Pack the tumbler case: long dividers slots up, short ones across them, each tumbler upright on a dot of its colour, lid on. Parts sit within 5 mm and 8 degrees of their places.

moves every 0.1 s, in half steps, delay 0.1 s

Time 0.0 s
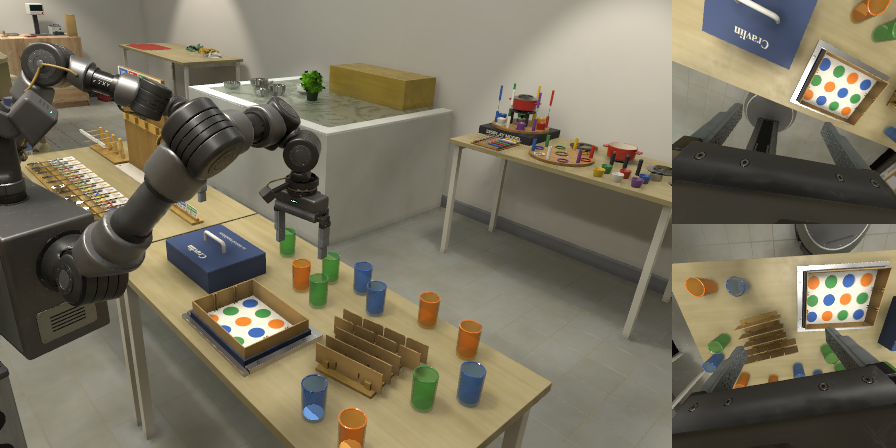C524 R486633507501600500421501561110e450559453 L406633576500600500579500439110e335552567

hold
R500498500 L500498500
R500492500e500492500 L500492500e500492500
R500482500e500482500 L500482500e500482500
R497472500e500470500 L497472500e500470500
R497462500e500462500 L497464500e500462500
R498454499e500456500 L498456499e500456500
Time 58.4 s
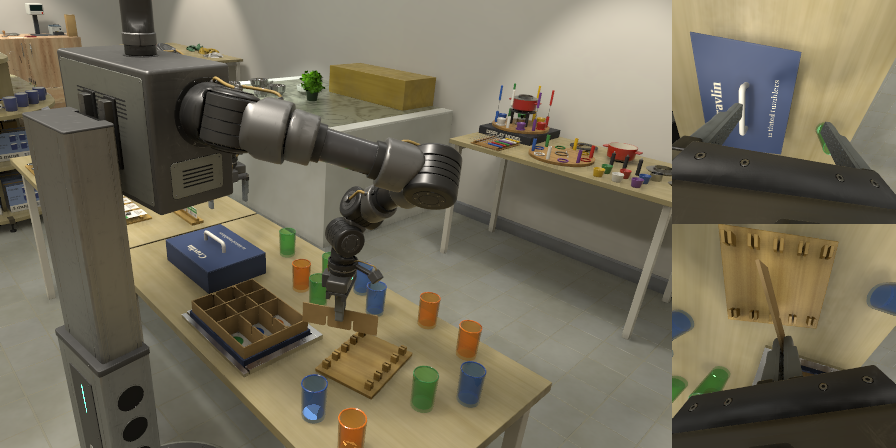C524 R507685519500600500480500402003e548581486 L418668648500600500578500562110e371563665

R388492529500436500500
R389496532500436500500
R389500532500436500500e427542665
R390500533500436500500
R398502529500440497500
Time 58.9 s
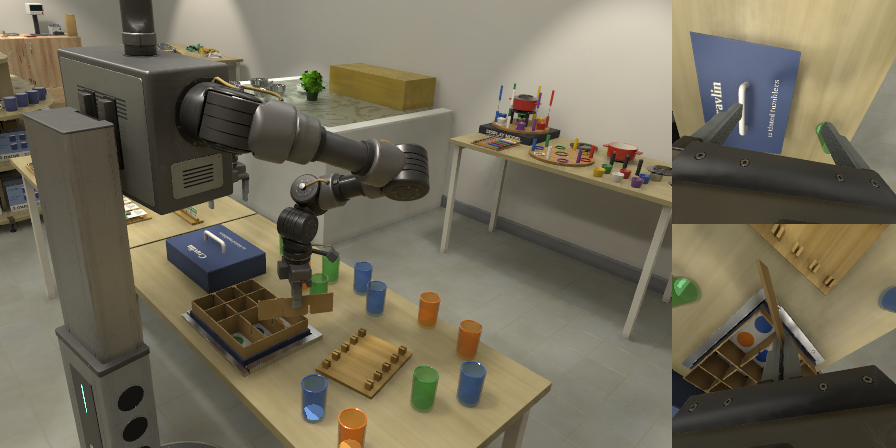C524 R480683527500600500533500406002e538591521 L418668648500600500578500562110e371563665

R408506526501446496500e384526638
R437512518505462494500e394514608
R467516510507480490500e418508576
R490516507509492492500e446510542
R495512504506496495500
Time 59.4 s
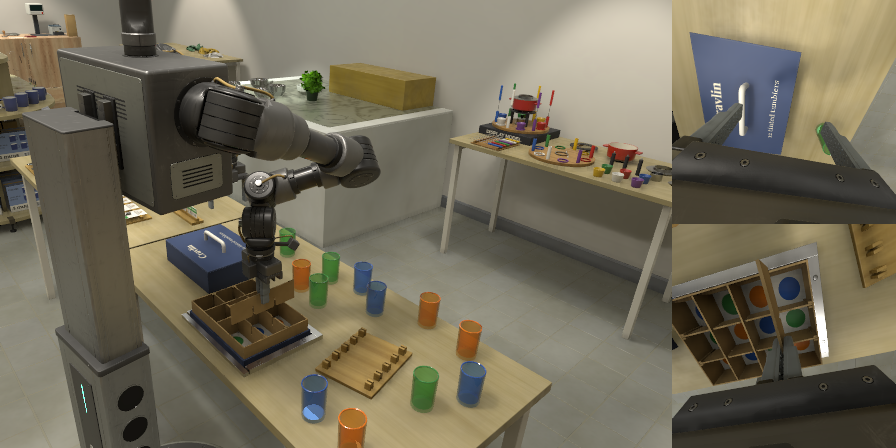C524 R462685532504600503566500425002e513597551 L418668648500600500578500562110e371563665

hold
hold
hold
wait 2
R500510500
R501520498
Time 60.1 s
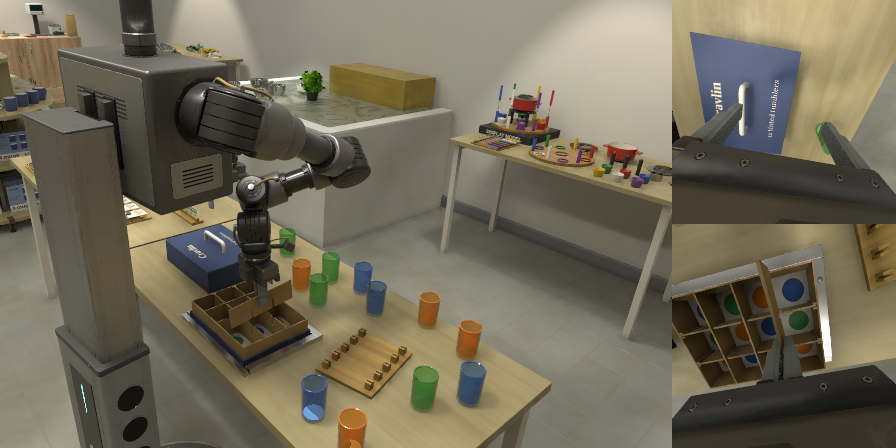C524 R461686533507600506568500426002e509598554 L418668648500600500578500562110e371563665

R501526498
R500524497
R497522498
R494522495
R495522496
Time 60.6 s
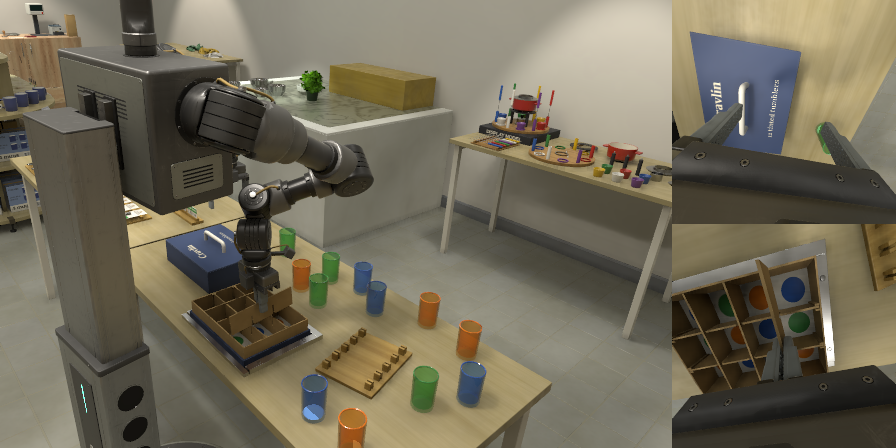C524 R461692533507600506568500426002e511603550 L418668648500600500578500562110e371563665

R498524499
R500526500496500505500e528520456
R500530503491500508500e543528432
R502534504492500511500e547534417
R503536502494500508500e535536424
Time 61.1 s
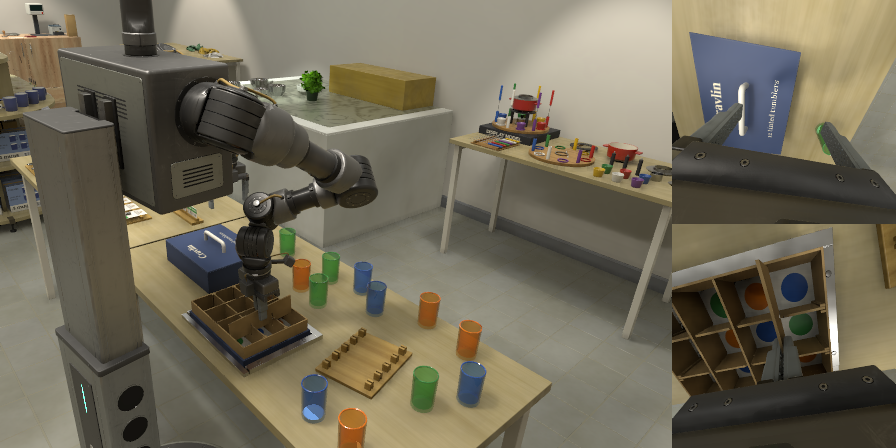C524 R461698533505600503568499426002e515608542 L418668649500600500578500562110e371563665

R503534500498500506500
R500530500
R499522502
R499514502500500500520
hold
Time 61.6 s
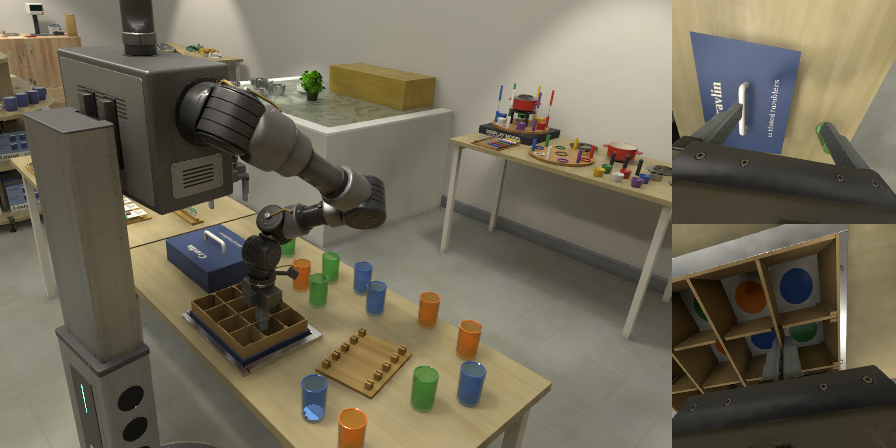C524 R461706533500600500568500426002e520614529 L418668648500600500578500562110e371563665

R500502500
hold
hold
hold
R500482500
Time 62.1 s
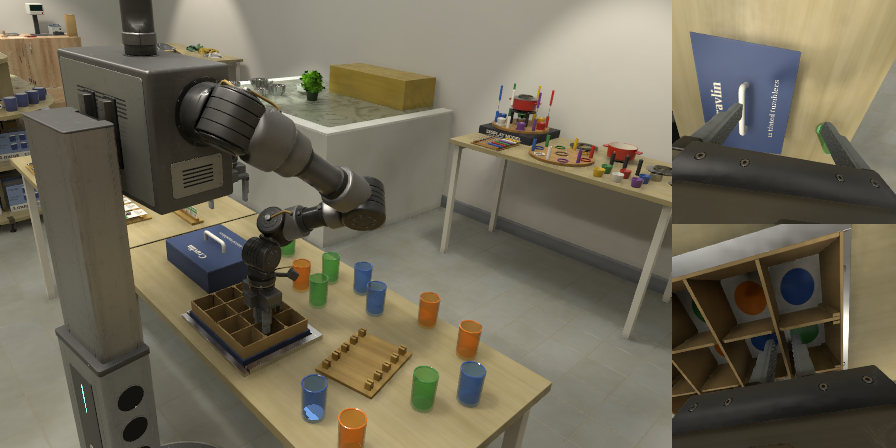C524 R461707533500600500568500426022e520614529 L418668648500600500578500562110e371563665

R500460500
R504430505500498500500
R509412514498496499540
R525420544498488499540
R538446573498478499540
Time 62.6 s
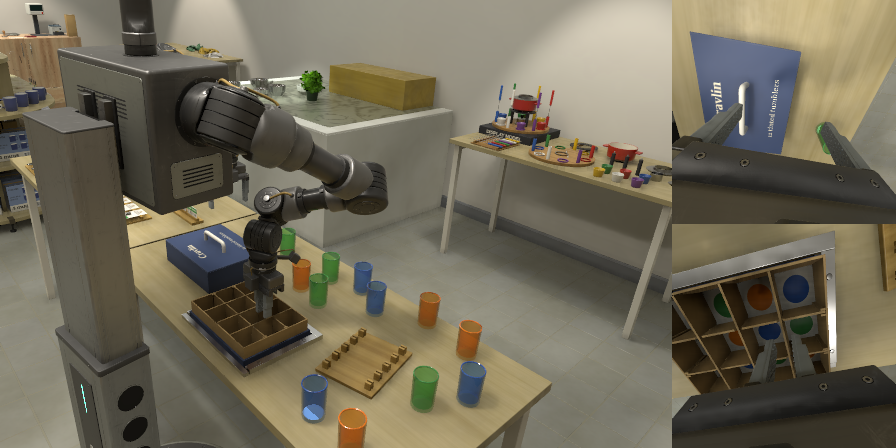C524 R462693535500600500569500428023e521607535 L418668648500600500578500562110e371563665

R549466594500474500540
R553476599500472500533e526438512
R555480601500472500500e520442513
R555480603500470500500e515448514
R552482604502470501500e506456515
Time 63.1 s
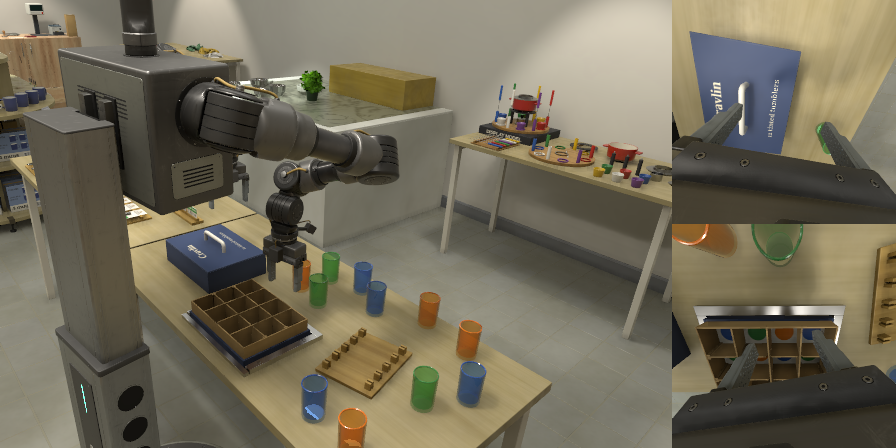C524 R474685557501600500583499445076e526592541 L418668648500600500578500562110e371563665

R552486604502470501500
R553492602500472500500
R555494603500472500500
R555496603503470500500
R555498603503470500500
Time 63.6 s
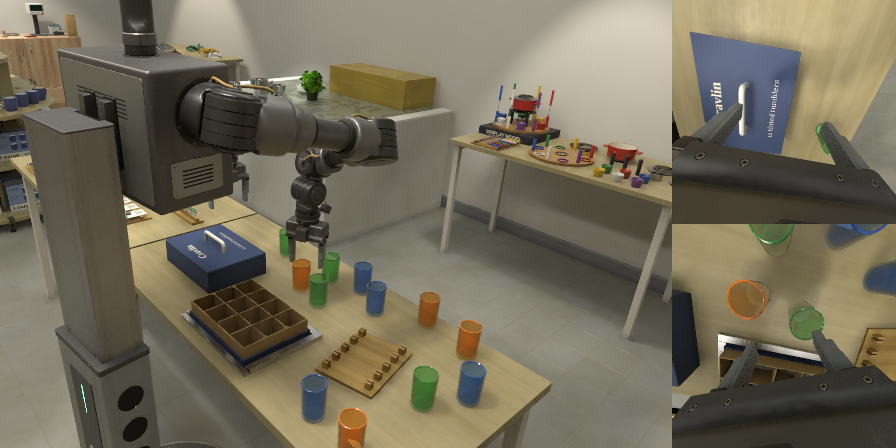C524 R487683582500600499594500466076e525583546 L418668648500600500578500562110e371563665

R553500602501470498500
R553500602501472498500
R551506595503472500500
R545514583503476500500
R531522556501484498500
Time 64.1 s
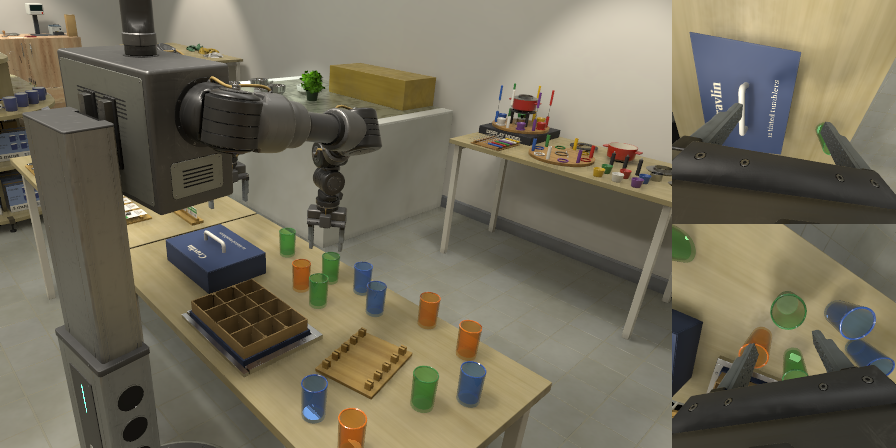C524 R500683607500600500600500490076e516580556 L418668648500600500578500562110e371563665

R515524526501492498500
R505522506
R503514502
R500508500500500500500
hold
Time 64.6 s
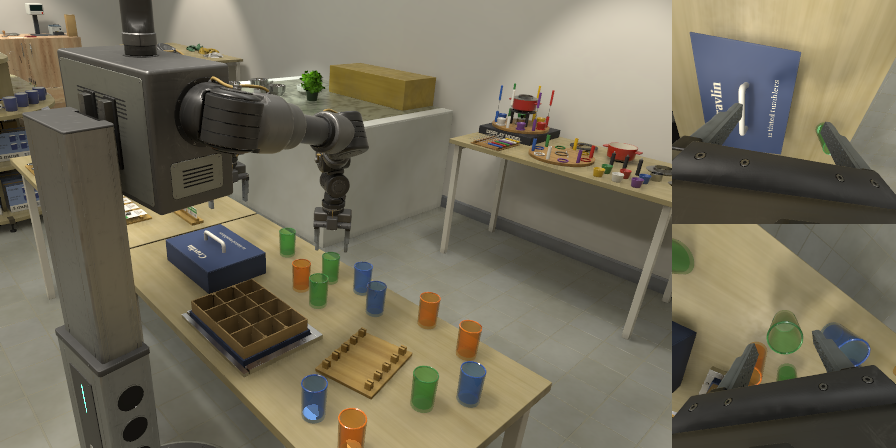C524 R503688612500600500600500496076e508584561 L418668648500600500578500562110e371563665

hold
hold
R502512497
R502526494
R502542494
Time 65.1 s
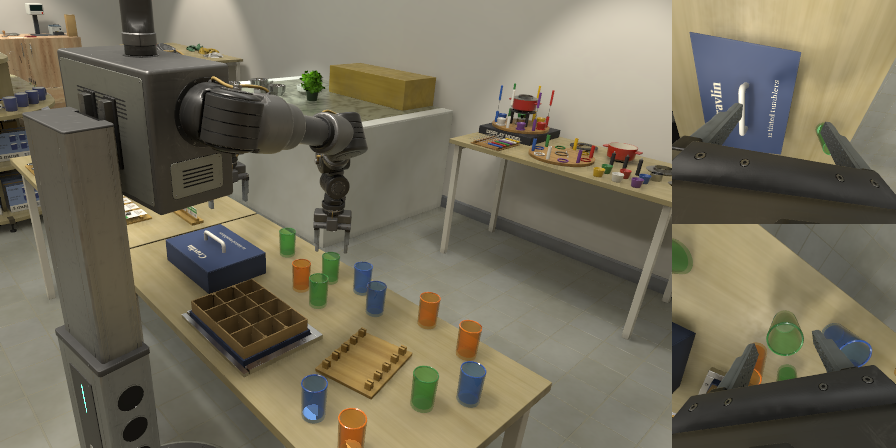C524 R503689612500600500600500496076e507584561 L418668648500600500578500562110e371563665

R501546496
R500542497
R499530502500500500471
R500518500
hold
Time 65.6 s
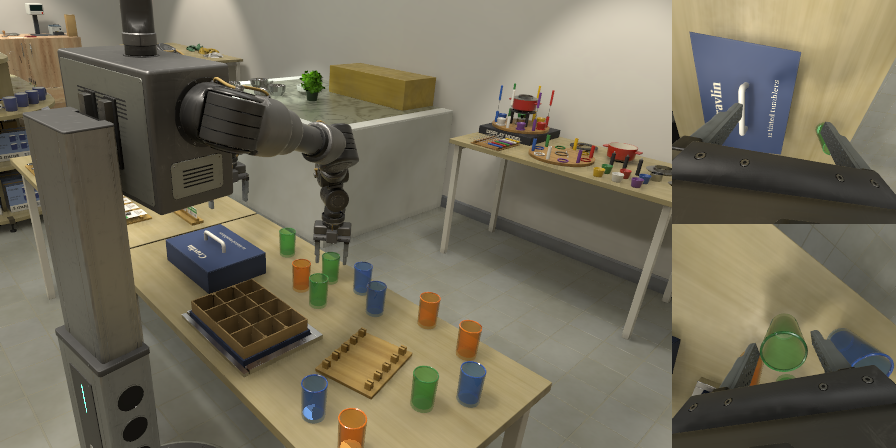C524 R503699611500600500600500496066e502592562 L418668648500600500578500562110e371563665

hold
hold
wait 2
R500480500
R497456498
R489422492
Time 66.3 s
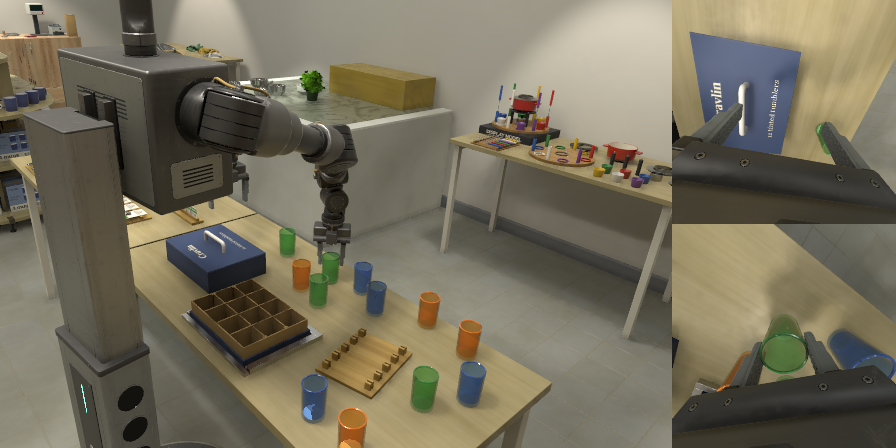C524 R503699611500600500600500496055e502592562 L418668648500600500578500562110e371563665

R474404478e558422489
R455398467
R437408453
R420432443
R409454435
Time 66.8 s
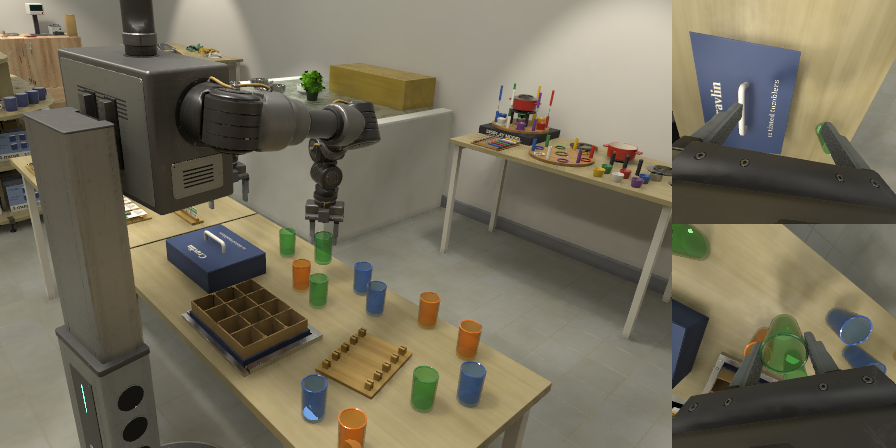C524 R495678606500600501600500495055e515576558 L418668648500600500578500562110e371563665

R403478430
R399494427
R398506426497500500500
R397510428
R398512429e458528526
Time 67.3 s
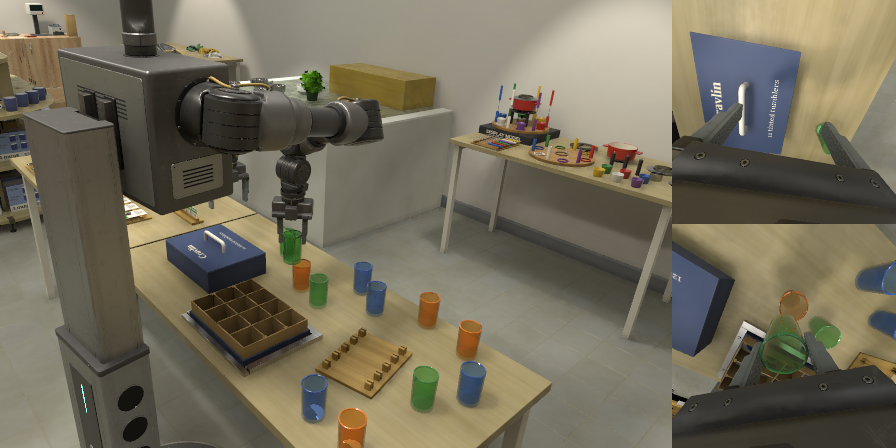C524 R473672589500600501600500495055e516575557 L418668648500600500578500562110e371563665

R399516427e449524532
R401518429e433510543
R401520429e423518543
R404520431e420528537
R414520438
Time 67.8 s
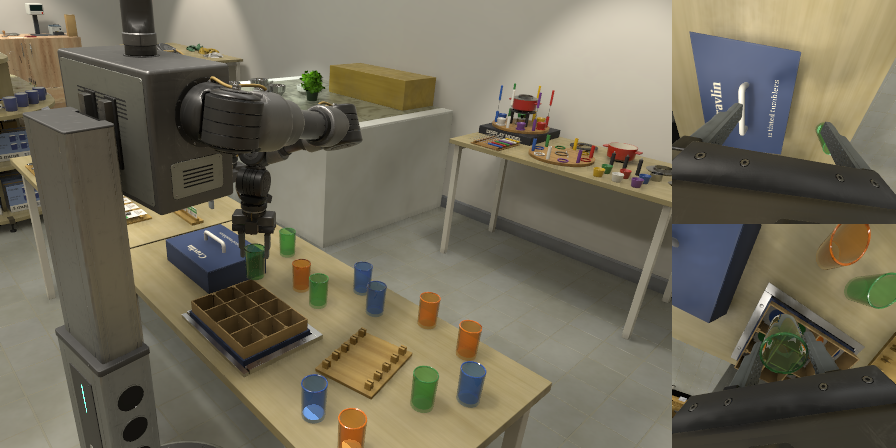C524 R448676572500600500600500496055e502581566 L418668648500600500578500562110e371563665

R439522455
R462524471
R485516486
R496508495
R500500500
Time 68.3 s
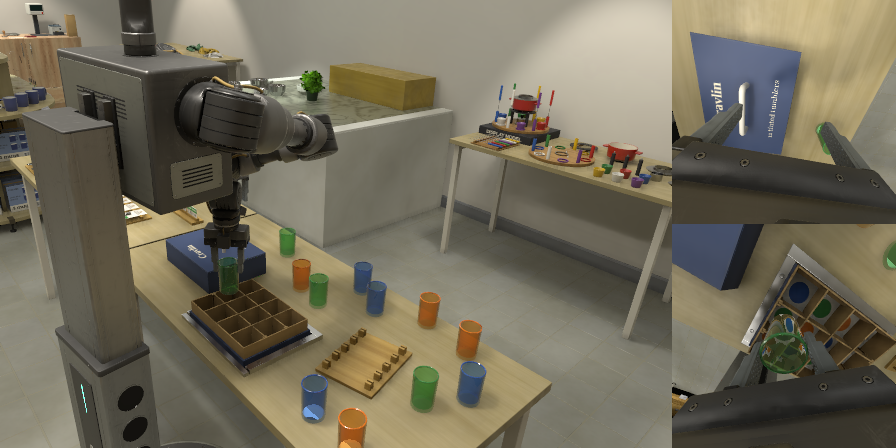C524 R434681562500600500600500496055e489589569 L418668648500600500578500562110e371563665

hold
hold
hold
R500516500
R501534498
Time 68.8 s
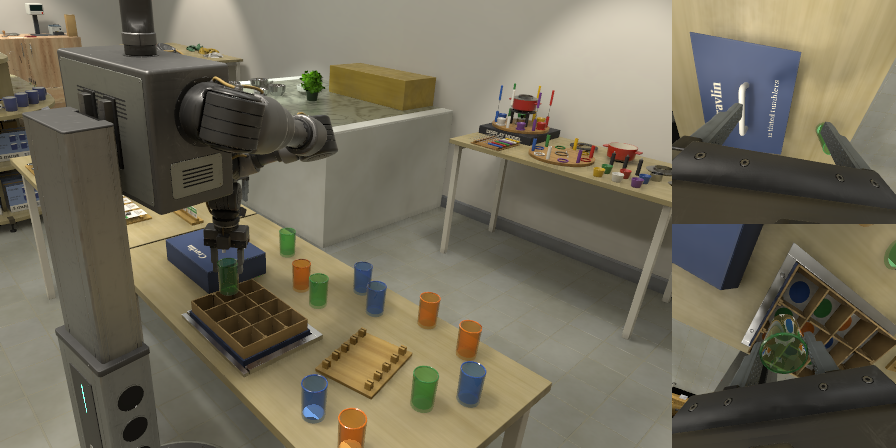C524 R434682562500600500600500496055e489589569 L418668648500600500578500562110e371563665

R501558498
R500568500e500562473
R500564500e505566466
R500548500e504552471
R500528500
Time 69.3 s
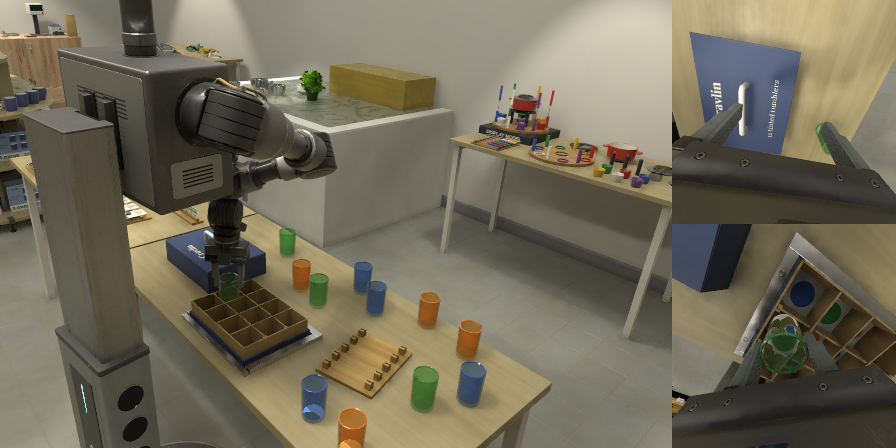C524 R434694562500600500600500496055e490600565 L418668648500600500578500562110e371563665

R500514500500500500515
hold
hold
hold
hold
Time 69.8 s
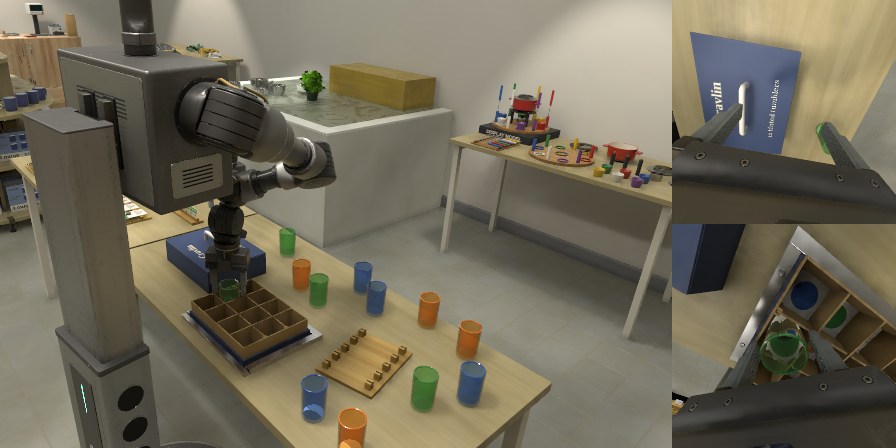C524 R434698562500600500600500496070e490604562 L418668648500600500578500562110e371563665

hold
hold
hold
R500480500
R503458500
R515432506
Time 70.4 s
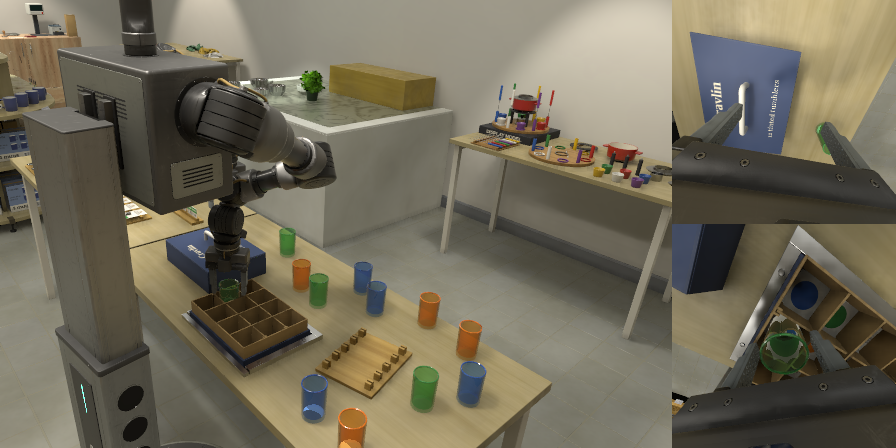C524 R434698562500600500600500496070e490603563 L418668648500600500578500562110e371563665

R538424513500500500506
R570440527
R595470536
R612494541
R615498543
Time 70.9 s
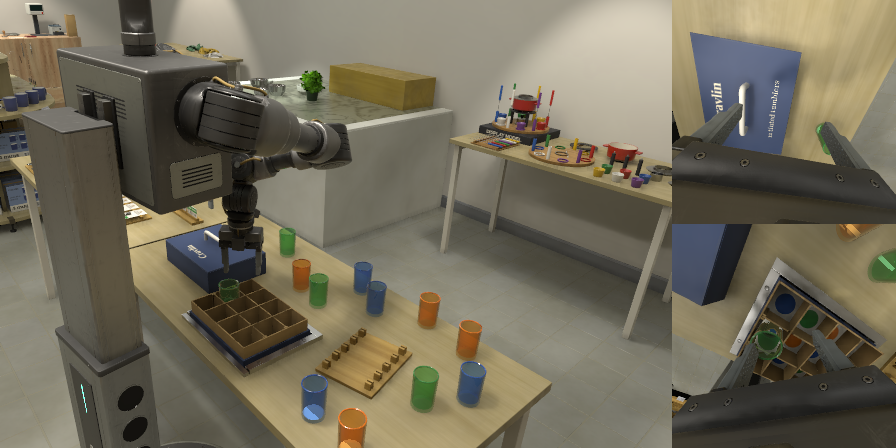C524 R446684567500600500600500496076e501591563 L418668648500600500578500562110e371563665

R615498543
R612498544e568468456
R614498545503500500500e558468459
R612500544e550468463
R615502543
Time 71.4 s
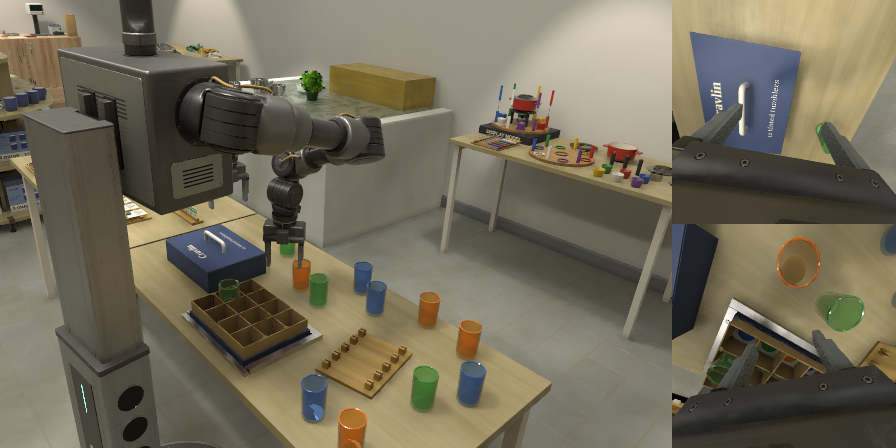C524 R473683577500600500600500496076e519584552 L418668648500600500578500562110e371563665

R615502543
R612502544
R612504544
R614504545
R612504544
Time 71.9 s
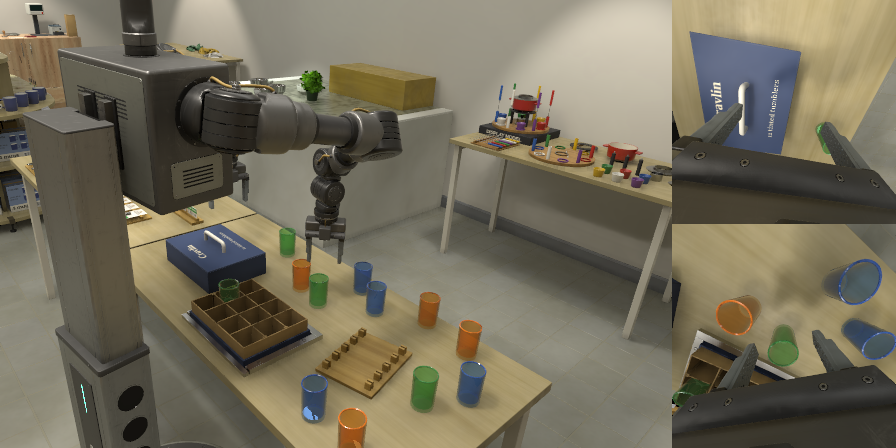C524 R501684588500600500600500496076e527579545 L418668648500600500578500562110e371563665

R608506543
R595508536
R568512526
R541516515
R517516508
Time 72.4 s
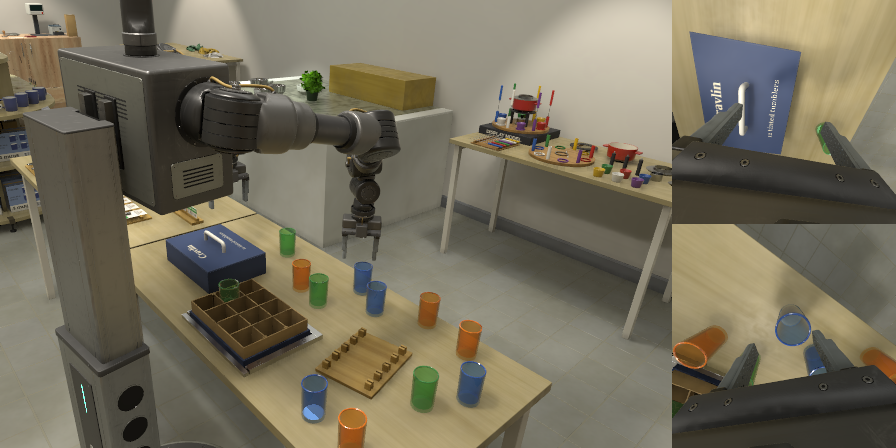C524 R525686597500600500600500496076e525580547 L418668648500600500578500562110e371563665

R508510503
R504504501
hold
hold
hold
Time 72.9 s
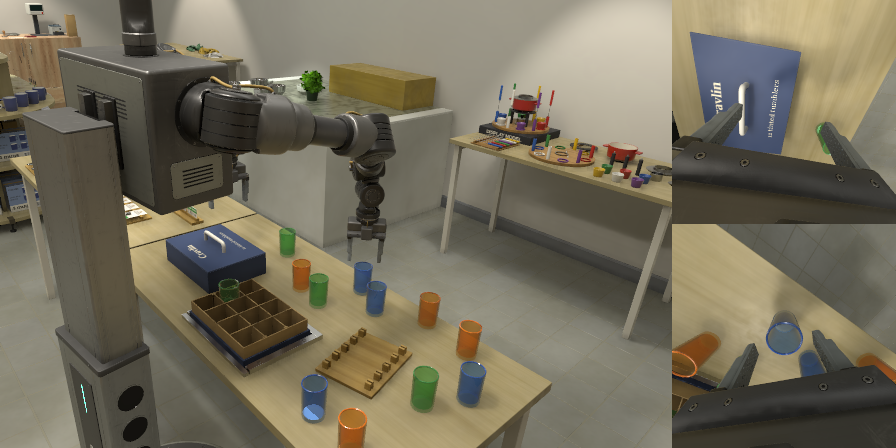C524 R528688598500600500600500496076e523582549 L418668648500600500578500562110e371563665

R501512496
R500526493
R500542493
R500548497
R501544498
R500532500500500500472
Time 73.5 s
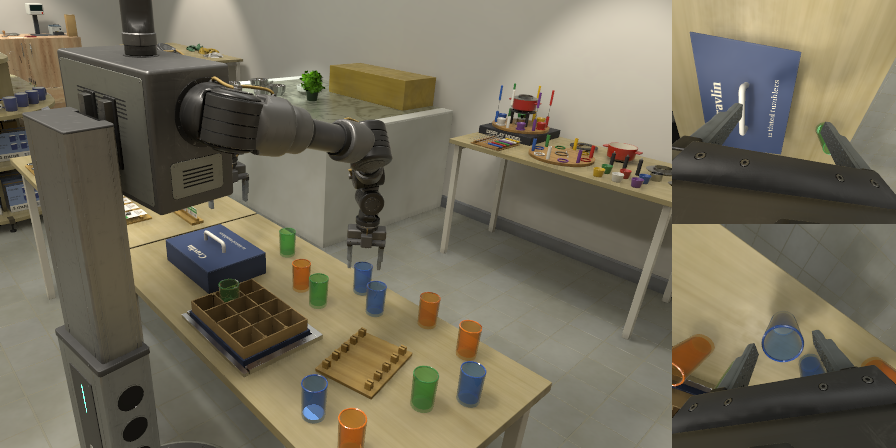C524 R528695597500600500600500496076e521587549 L418668648500600500578500562110e371563665

R500516500
R498508499
hold
hold
hold
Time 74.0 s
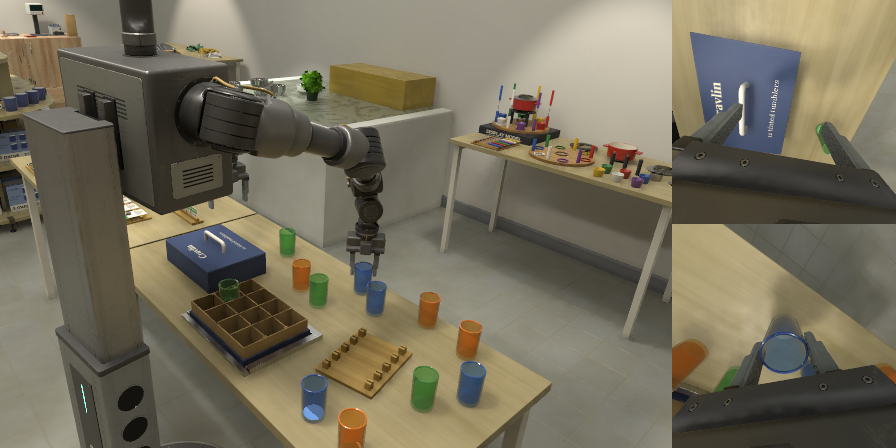C524 R528699597500600500600500496056e518591550 L418668648500600500578500562110e371563665

R500500500500500500492
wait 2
R500480500
R494458498
R473432492
R446420482
R421418476e538436479
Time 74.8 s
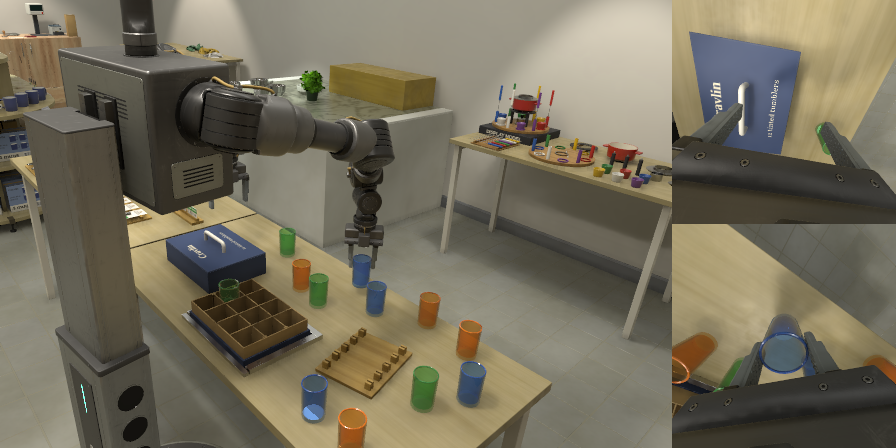C524 R525691596500600500600500496056e522585548 L418668648500600500578500562110e371563665

R406428469e525446486
R394442468e510462500
R390454467
R388468466
R386478465
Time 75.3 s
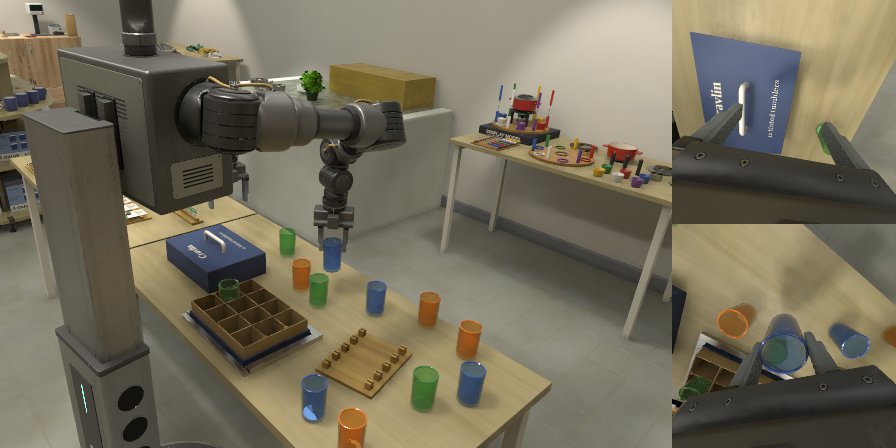C524 R501676589501600501600499496056e528573545 L418668648500600500578500562110e371563665

R382490464
R381496466
R382500464
R384500465
R384500465e433518553
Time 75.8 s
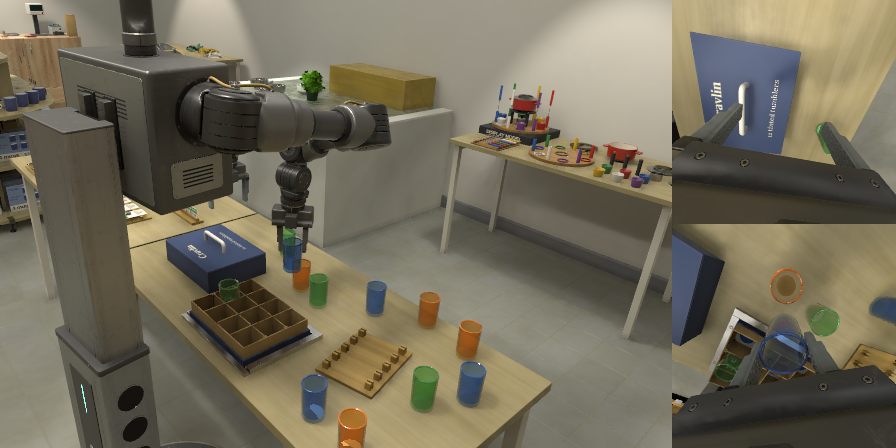C524 R473674581500600501600500496056e521576553 L418668648500600500578500562110e371563665

R386502465
R395512467
R409526472
R440536483
R473538492
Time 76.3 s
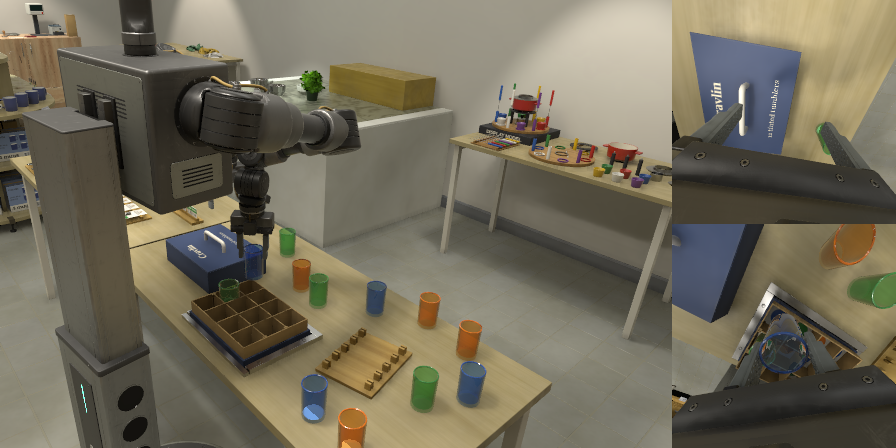C524 R448677574500600501600500496056e504583564 L418668648500600500578500562110e371563665

R495526496
hold
hold
hold
hold
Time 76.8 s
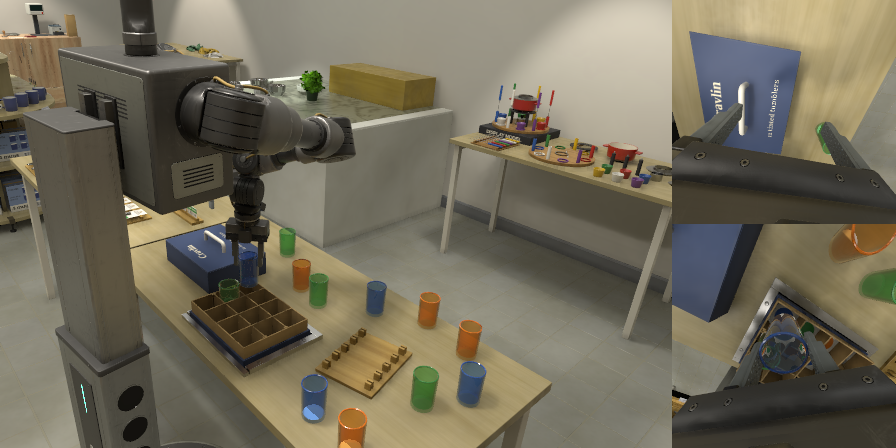C524 R446682573500600501600500496056e501588564 L418668648500600500578500562110e371563665

hold
R502516501498502499500
R500536503
R499558502
R499568502
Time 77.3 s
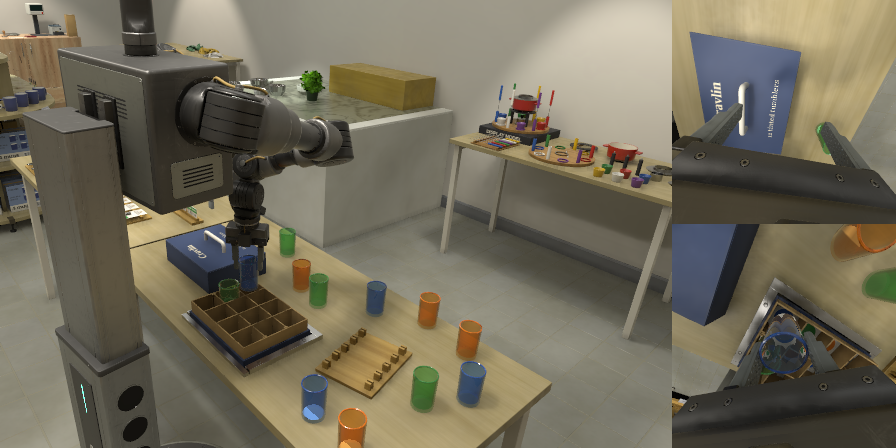C524 R446686573500600500600500495056e500590564 L418668648500600500578500562110e371563665

R500564500
R501550498
R500528500502500501500
R501514498502500501514
R500504500
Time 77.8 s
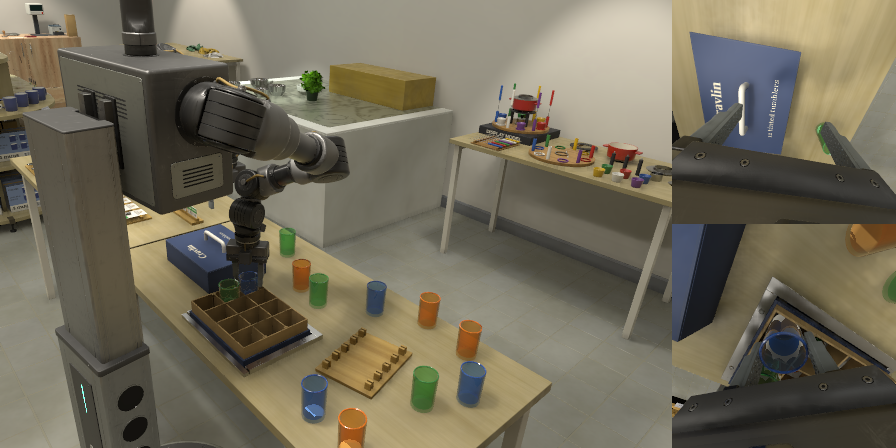C524 R446698573500600500600500495056e498599561 L418668648500600500578500562110e371563665

hold
hold
hold
hold
R501482498
R503460500
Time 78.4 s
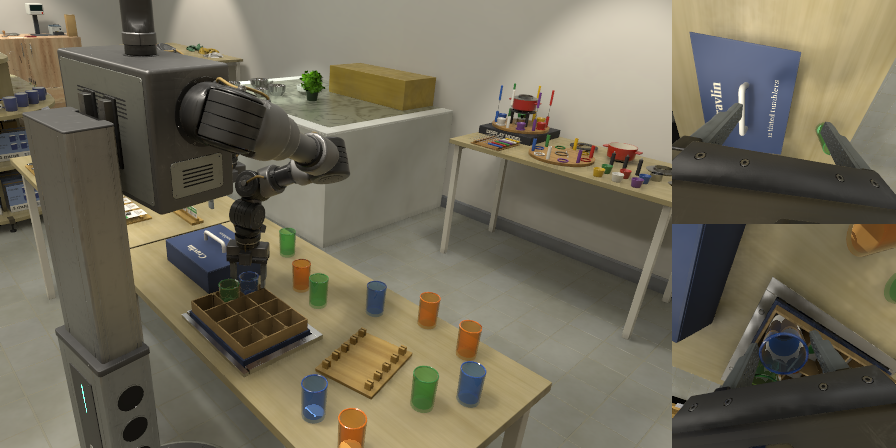C524 R446698573500600500600500495070e498600560 L418668648500600500578500562110e371563665

R514432501
R530422503498500499507
R564440505e556438492
R594472508
R614494508
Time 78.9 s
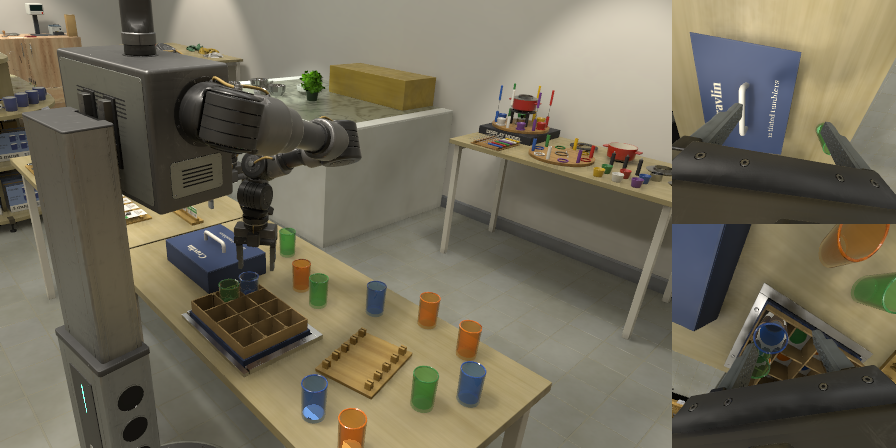C524 R454684574501600500600499495077e505589561 L418668648500600500578500562110e371563665

R618500509
R617502510
R614504511
R607506510
R596508509502498501500
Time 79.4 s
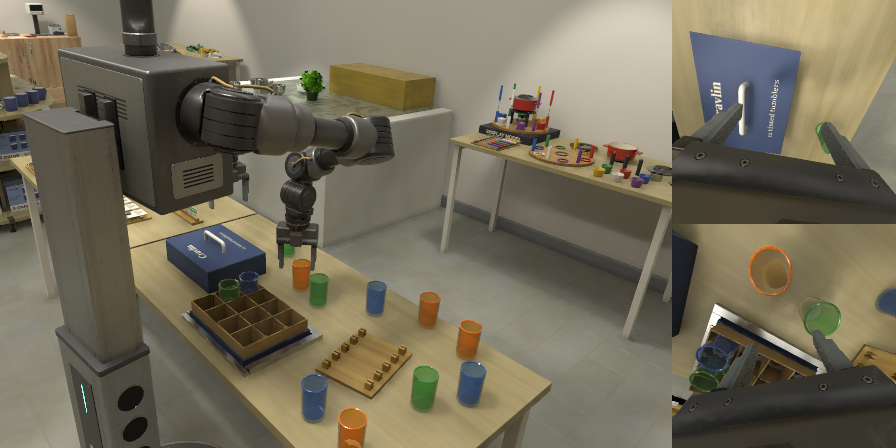C524 R482685576500600499600500495077e523583549 L418668648500600500578500562110e371563665

R568512506
R540516503
R516514502
R509510502
hold
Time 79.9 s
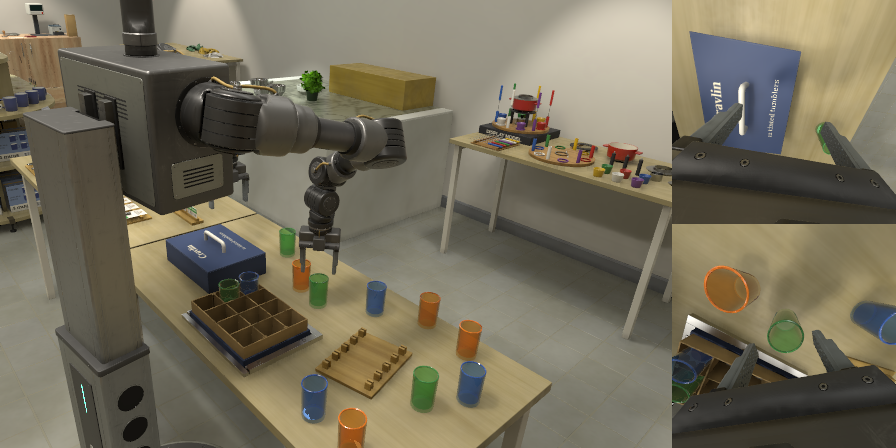C524 R495688578500600500600500496077e529582542 L418668648500600500578500562110e371563665

hold
hold
R502512497
R504526495
R502542497
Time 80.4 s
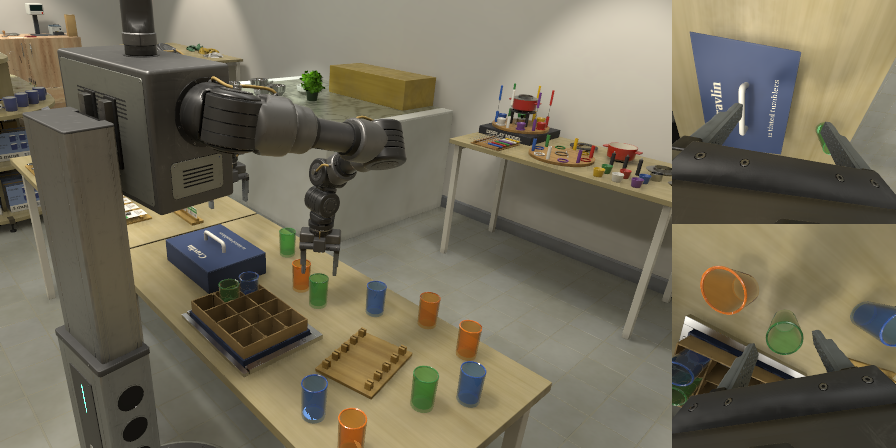C524 R495689577500600500600500496077e529583541 L418668648500600500578500562110e371563665

R501548498
R500542500
R500530500501500498471
R500516500
R498508499500500500500
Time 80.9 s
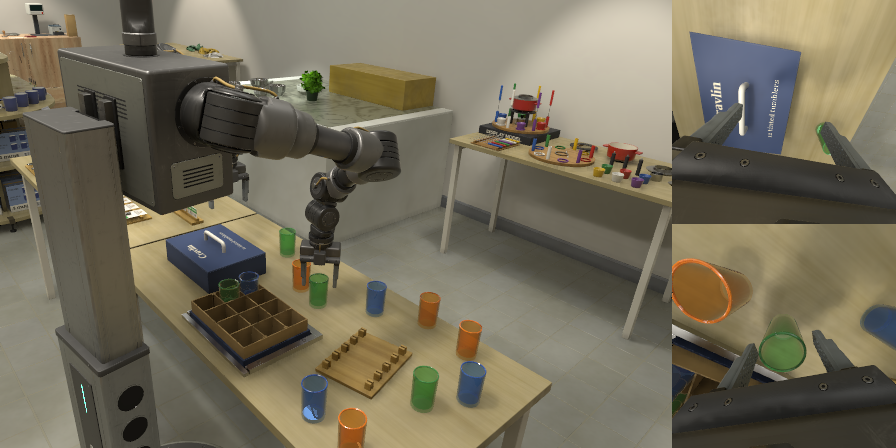C524 R496699577500600500600500496070e526590541 L418668648500600500578500562110e371563665

hold
hold
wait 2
R498480499e505482504
R492458497e510468503
R470434487e512454507
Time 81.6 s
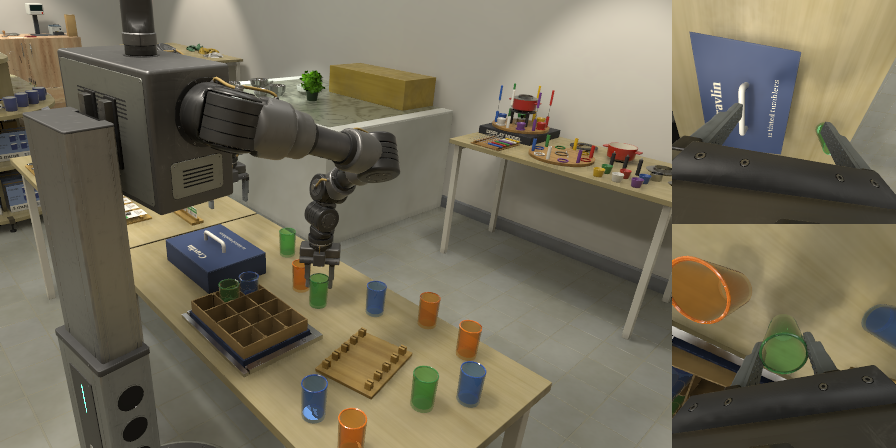C524 R495698577500600500600500496053e526590541 L418668648500600500578500562110e371563665

R439426475e503464512
R412430464e493470522
R398442459e475484536
R393452455e463490547
R392458457e449498555
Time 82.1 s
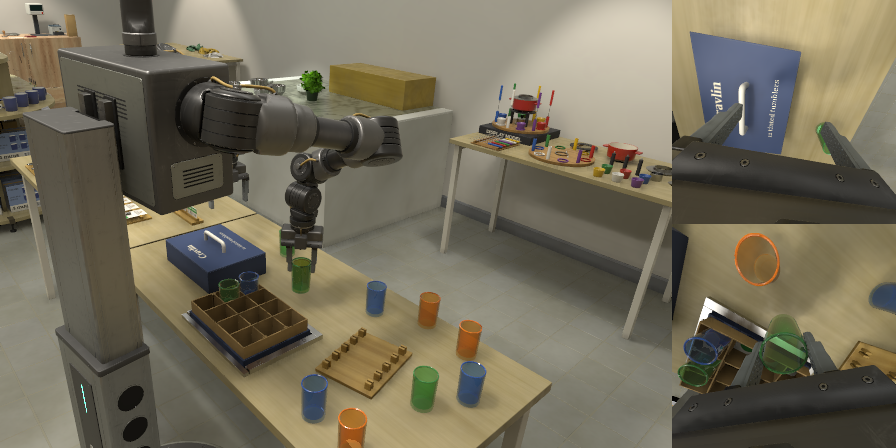C524 R481683571500600501600500496053e526582545 L418668648500600500578500562110e371563665

R397472458e440506557
R407492461
R438516473
R470530487
R494526495
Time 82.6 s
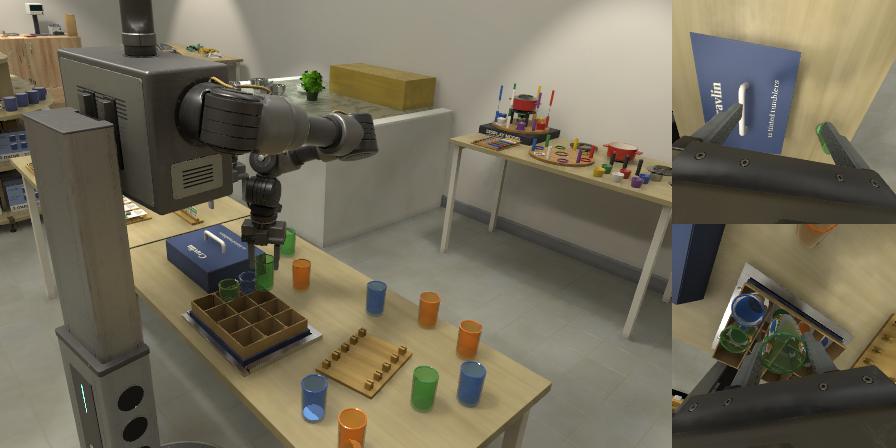C524 R458678562500600500600500496053e513584557 L418668648500600500578500562110e371563665

hold
R503502500
hold
hold
hold
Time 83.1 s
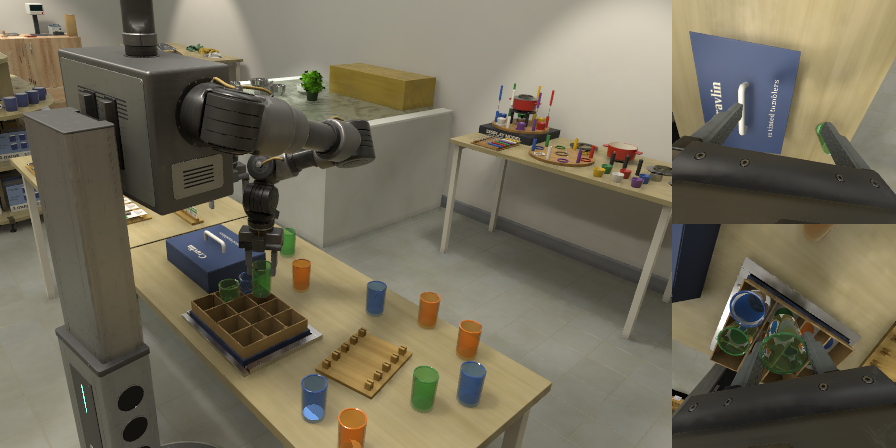C524 R457682561500600500600500496053e512588557 L418668648500600500578500562110e371563665

R500514500
R502534501
R500558500500502500500
R500568500
R500562500
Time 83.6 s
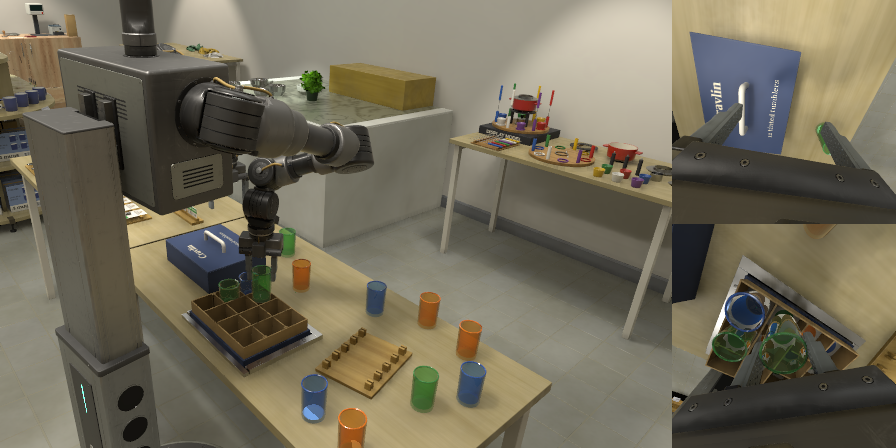C524 R457688562500600500600500495053e511592555 L418668648500600500578500562110e371563665

R500548500
R500528500
R500516497500500500517
R500504500
hold
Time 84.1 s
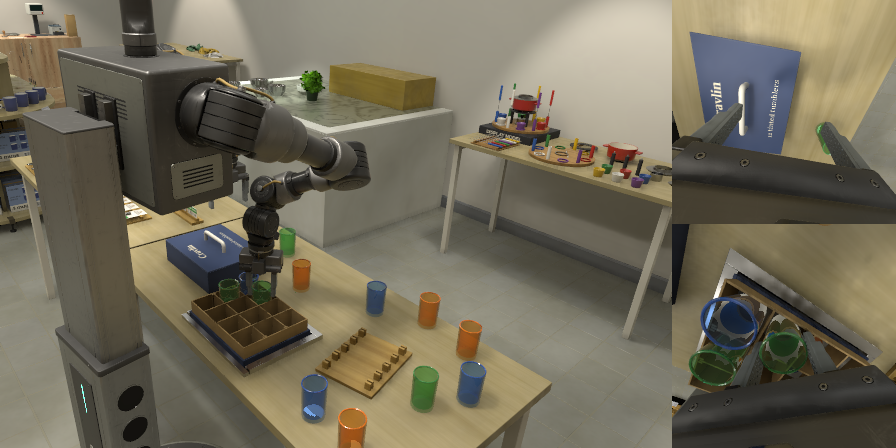C524 R457698561500600500600500495055e510600552 L418668648500600500578500562110e371563665

hold
hold
hold
R500482500
R501460498
R507428500e514444518
